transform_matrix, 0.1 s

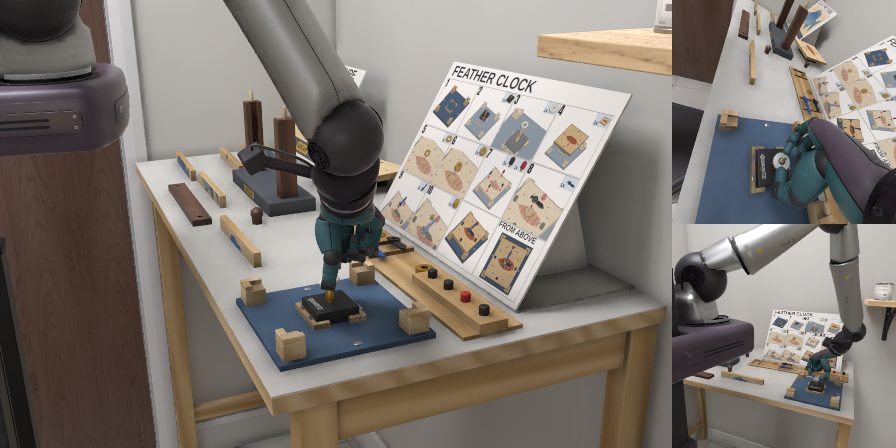R 396 -195 49, -10 1 -100, 34 94 -2, 12, tips 17 26 107, 18 60 108, 6 45 65, -10 42 57, -22 41 52. Base. Camera 240 -1010 410, 19 93 -32, 98 -20 -2
matrix: -0.937 0.335 -0.095 0.396 0.336 0.942 0.011 -0.195 0.093 -0.022 -0.995 0.049; gripper: 0.012; thumb: 0.017 0.026 0.107; index: 0.018 0.060 0.108; middle: 0.006 0.045 0.065; ring: -0.010 0.042 0.057; little: -0.022 0.041 0.052
base: 0.000 0.000 0.000

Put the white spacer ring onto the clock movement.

matrix: -0.937 0.335 -0.095 0.397 0.336 0.942 0.010 -0.195 0.093 -0.022 -0.995 0.045; gripper: 0.000; thumb: 0.017 0.027 0.105; index: 0.019 0.055 0.106; little: -0.021 0.040 0.053
